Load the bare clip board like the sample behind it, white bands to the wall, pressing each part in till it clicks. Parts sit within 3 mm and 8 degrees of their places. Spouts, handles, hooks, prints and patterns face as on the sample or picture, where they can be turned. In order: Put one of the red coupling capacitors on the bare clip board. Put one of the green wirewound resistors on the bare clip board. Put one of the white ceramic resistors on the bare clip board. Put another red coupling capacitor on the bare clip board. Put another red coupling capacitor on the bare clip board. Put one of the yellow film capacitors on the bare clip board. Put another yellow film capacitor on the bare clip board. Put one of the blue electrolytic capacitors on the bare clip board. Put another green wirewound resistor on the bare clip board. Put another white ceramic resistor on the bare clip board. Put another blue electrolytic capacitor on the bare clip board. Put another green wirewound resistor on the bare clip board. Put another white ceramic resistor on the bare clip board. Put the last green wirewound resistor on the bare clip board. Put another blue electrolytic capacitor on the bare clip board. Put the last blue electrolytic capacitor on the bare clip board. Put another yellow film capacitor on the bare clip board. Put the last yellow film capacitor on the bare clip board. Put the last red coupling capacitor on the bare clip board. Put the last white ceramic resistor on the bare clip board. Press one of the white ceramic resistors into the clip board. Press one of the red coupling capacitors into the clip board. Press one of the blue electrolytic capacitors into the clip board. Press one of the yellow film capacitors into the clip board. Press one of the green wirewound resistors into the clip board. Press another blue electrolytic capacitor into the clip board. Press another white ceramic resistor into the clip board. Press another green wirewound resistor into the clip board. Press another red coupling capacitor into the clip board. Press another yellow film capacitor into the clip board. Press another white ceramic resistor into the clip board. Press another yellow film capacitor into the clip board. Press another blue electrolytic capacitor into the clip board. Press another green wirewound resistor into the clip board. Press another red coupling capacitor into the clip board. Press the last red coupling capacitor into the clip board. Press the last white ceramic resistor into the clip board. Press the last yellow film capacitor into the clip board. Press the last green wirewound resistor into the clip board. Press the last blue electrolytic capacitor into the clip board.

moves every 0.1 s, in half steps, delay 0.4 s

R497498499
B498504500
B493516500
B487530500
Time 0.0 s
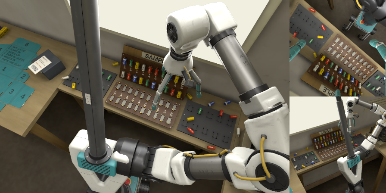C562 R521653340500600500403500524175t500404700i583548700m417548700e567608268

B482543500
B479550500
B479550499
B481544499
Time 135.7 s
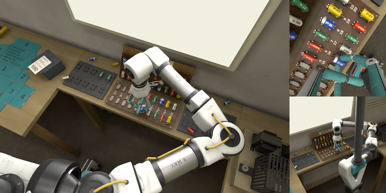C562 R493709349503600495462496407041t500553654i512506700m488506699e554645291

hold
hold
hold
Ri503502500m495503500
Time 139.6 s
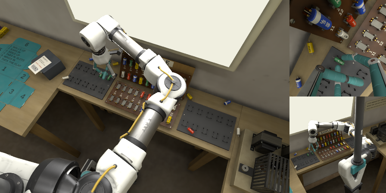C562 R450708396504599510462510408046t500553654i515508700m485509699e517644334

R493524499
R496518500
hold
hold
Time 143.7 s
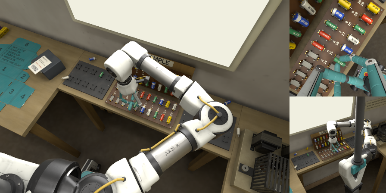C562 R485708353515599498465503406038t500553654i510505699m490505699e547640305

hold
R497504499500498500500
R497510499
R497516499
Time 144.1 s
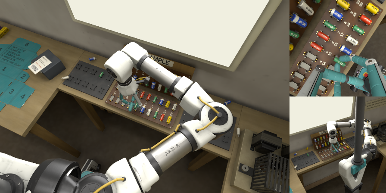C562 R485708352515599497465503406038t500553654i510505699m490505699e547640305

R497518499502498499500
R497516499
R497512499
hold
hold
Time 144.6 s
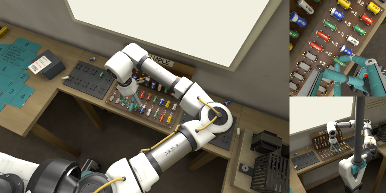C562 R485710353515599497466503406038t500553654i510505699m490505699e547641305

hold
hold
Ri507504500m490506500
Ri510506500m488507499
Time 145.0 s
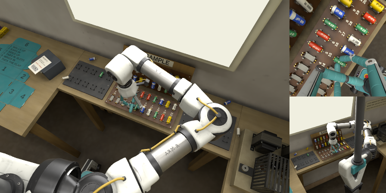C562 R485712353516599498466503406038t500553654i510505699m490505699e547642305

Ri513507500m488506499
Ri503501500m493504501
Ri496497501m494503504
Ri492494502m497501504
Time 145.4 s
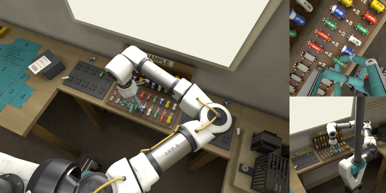C562 R485712353516599498466503406040t500553654i511506699m489506699e547642305

Ri493496501m499500504
Ri498499500m499500504
Ri502501499
Ri503502499m498503500
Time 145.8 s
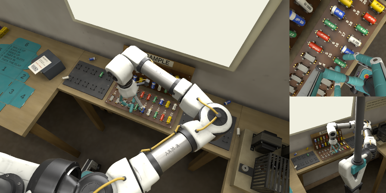C562 R485712353516599498466504406049t500553654i518510699m484509698e547642305

Rm498504497
Rm495508497
Rm495508497
Rm495507498
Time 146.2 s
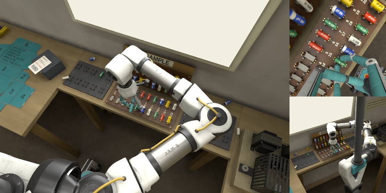C562 R485712353516599498466504406043t500553654i512507700m484507702e547642305

R497496497m495505500
R497486497m494503504
R493476499498498501500m498498504
R476464506498488501500m502494503
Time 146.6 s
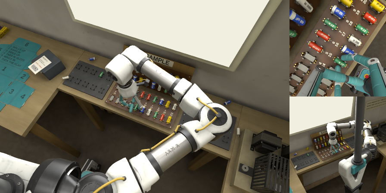C562 R485712353516599498466504406046t500553654i514508699m485510697e547642305

R454460519496474502500m503494503
R418460537494452505500m502499501
R385462551490430507500m500503500
R359470563490414507500m500503499e405486606
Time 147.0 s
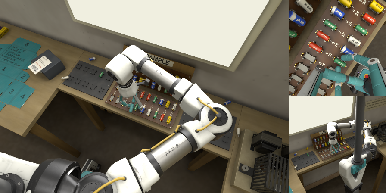C562 R485711353516599498466503406048t500553654i514508699m482511699e547642305

R344476568490406507500i501501500e392486607
R338482568490402507500
R337486571491400509500
R335492572491400509500
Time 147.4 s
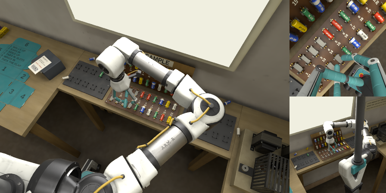C562 R475705357514599498488499401045t500553654i514508699m485507700e540640314

R335494572493400510500
R335498572495400509500
R335500572495398509500
R337504571497398508500
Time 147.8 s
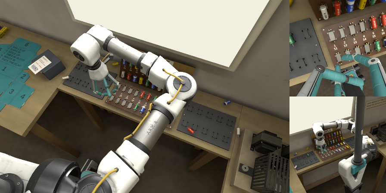C562 R450702369511599498540493409046t500553654i515509699m485509700e521637332

R337508571497398508500
R340514569499400507500
R349520565499406507500
R373528554501422506500
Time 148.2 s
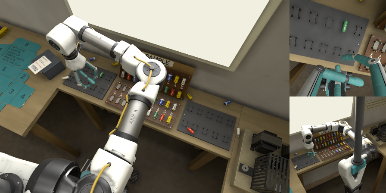C562 R423702381508600498582493444046t500553654i515509699m485509700e497637344

R404532541501440506500
R443526523502462504500
hold
hold
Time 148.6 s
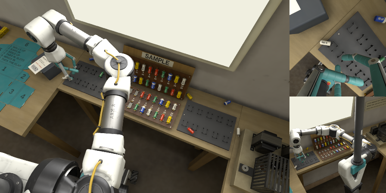C562 R397704392505600499600495496046t500553654i515509699m485509700e471637349

hold
R499498498
hold
R501500497
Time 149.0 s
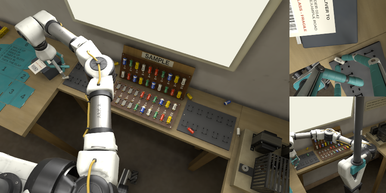C562 R385708397503600499598497521046t500553654i515509699m485509700e458639349

R502508490
R503518483
R503526483
R501528488
R499526494
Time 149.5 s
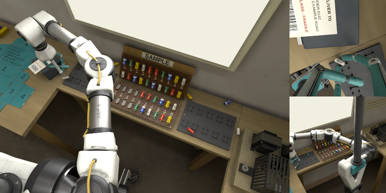C562 R385709398502600500597498523046t500553654i515509699m485509700e458639349

R498520496
R499510498502500499500
R499504498
hold
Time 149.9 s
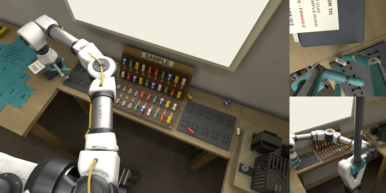C562 R385713396502600500597498523046t500553654i515509699m485509700e460641349

hold
hold
hold
Ri494497501m506497500
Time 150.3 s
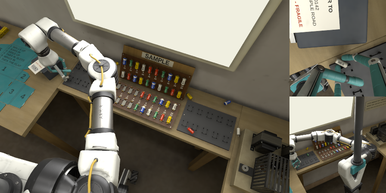C562 R385715396503600500597497523046t500553654i515509699m485509700e460642349

Ri494497501
Ri495497500
Ri496498499m504498499
Ri493497497m506498498
Ri491497496m507497497
Ri489497496m509497496
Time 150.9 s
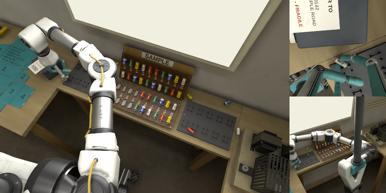C562 R385715396503600501597497523041t500553654i512507701m488506700e460642349

Ri489498496m511498496
Ri488499496m512500495
hold
hold
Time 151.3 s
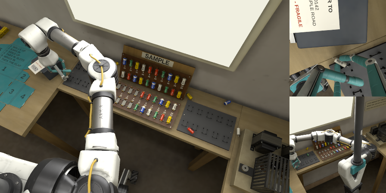C562 R385715396503600501597497523039t500553654i511505699m489504700e460642349

hold
R499492498
R499484498
R499476498
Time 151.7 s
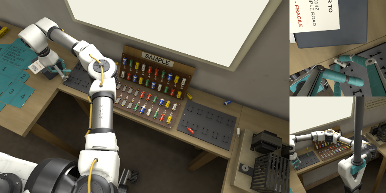C562 R385715396503600501597497523038t500553654i510505699m489505699e460642349

R503470497
R516464493500496500500
R538460487500490500500
R573460478498480501500
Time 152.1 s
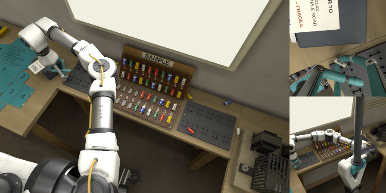C562 R385714396503600501597497523038t500553654i510505699m489505698e460642349

R609462469498470501500
R636468461498462501500
R651474456498458501500
R657482454497456499500
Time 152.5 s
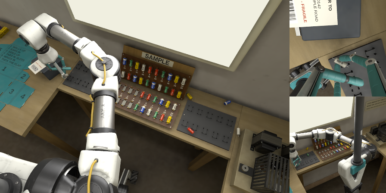C562 R389709395503600501597497526038t500553654i510505699m489505698e463639349

R659486453497456499500
R659492453497456499500
R659494453497456499500
R659498453497456499500
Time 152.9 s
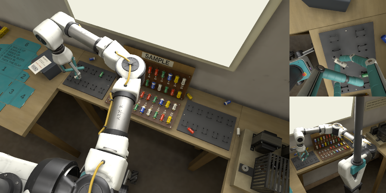C562 R410704389502600501589498545038t500553654i510505699m489505698e484637347

R659498453498456501500
R659502453498456501500
R657504454498456501500
R653510456497456499500
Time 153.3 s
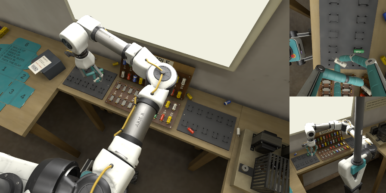C562 R436703382501600501576498565038t500553654i510505699m489505698e509637339

R643514458497458499500
R618520465497466499500
R589524473497474499500
R554518483
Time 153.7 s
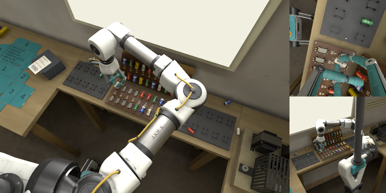C562 R462704375500600501557499582038t500553654i510505699m489505698e531638324

R525510491499492498500
hold
hold
hold
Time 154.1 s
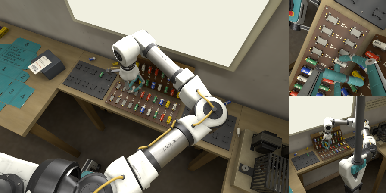C562 R481707370500600500541500591038t500553654i510505699m489505698e544640309

R497504499500502500500
R498512501
R498518501
R498518501
R497514499
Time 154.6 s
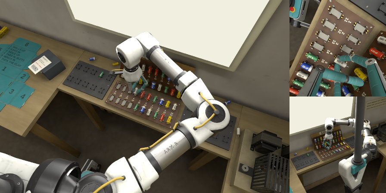C562 R483708369501600500539500592038t500553654i510505699m489505698e545641307

R497510499
hold
hold
hold
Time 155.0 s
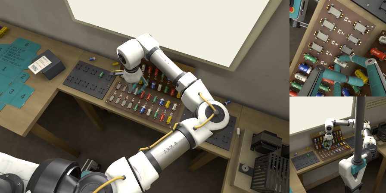C562 R483711369500600500540500592038t500553654i510505699m489505698e545642307

hold
Ri507504500m493504500
Ri510506500m490506500
Ri512507500m488507500
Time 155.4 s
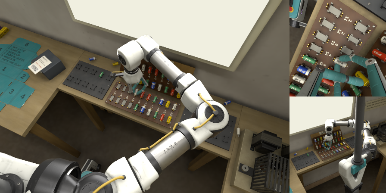C562 R483712370500600500540500592038t500553654i510505699m489505698e545643307

Ri503502501m497502501
Ri497498500m504498501
Ri494497500m509495502
hold
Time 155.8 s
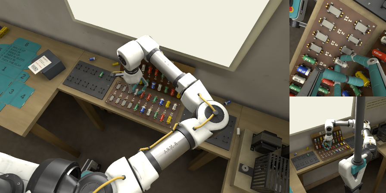C562 R483712370500600500540500592047t500553654i515508699m484508698e545643307

Rm502499500
Rm498502499
Rm496503498
Rm498502499
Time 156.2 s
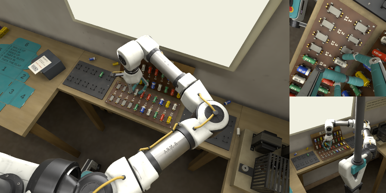C562 R483712370500600500540500592048t500553654i517509699m484509700e545643307

hold
Rm501500501
hold
hold
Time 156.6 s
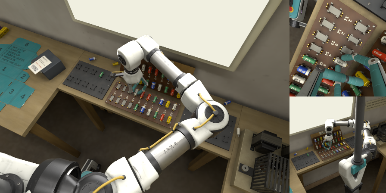C562 R483712370500600500540500592046t500553654i515508699m485509699e545643307

R499488498
R496478500
R485464505503500501500
R467456515
R437454535505500502500
R407458552507500501500
R383466567510498502500
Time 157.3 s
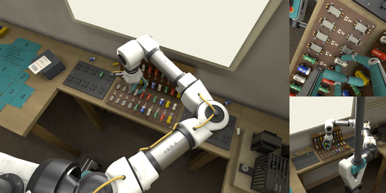C562 R483711370500600500540500592046t500553654i515508699m485509699e545642307

R369476574511498504500
R362486579511498506500e409492586
R360496580513498505500
R363508576513498505500
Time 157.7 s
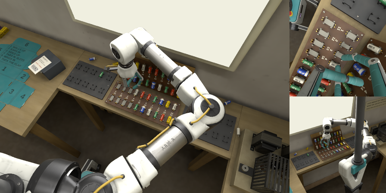C562 R475705374499600502540499592046t500553654i515508699m485509699e541640313

R372518571512498503500
R396528557
R423534543508500503500
R453526523
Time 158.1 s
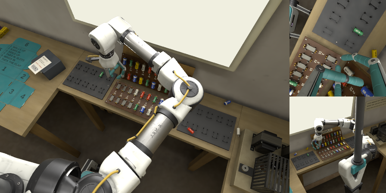C562 R454702387497600507539494592046t500553654i515508699m485509699e526638328

hold
R492504501
hold
hold
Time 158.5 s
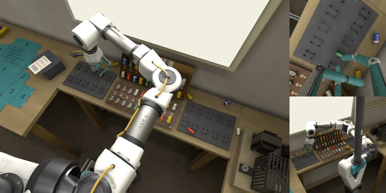C562 R436706398496599512539491592046t500553654i515508699m485509699e512640337

hold
R506508495
R513518494
R513528494
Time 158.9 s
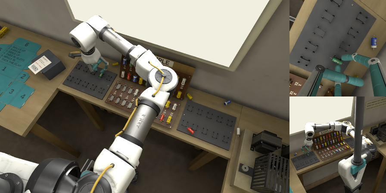C562 R434708399495599514539490592046t500553654i515508699m485509699e510641338

R506528495
R500526496
R498520496
hold
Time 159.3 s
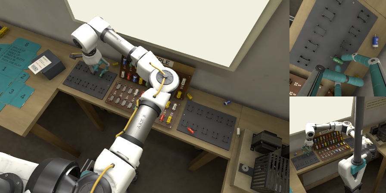C562 R435710399495599514539489592046t500553654i515508699m485509699e511642338

hold
hold
hold
Ri494497500m506496500
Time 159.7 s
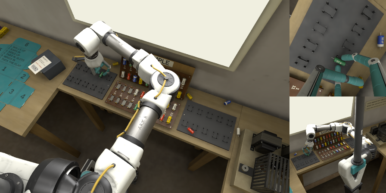C562 R436714398495599514539490592046t500553654i515508699m485509699e512644337

hold
hold
hold
Ri496498500m504498499
Ri495498500m505498499
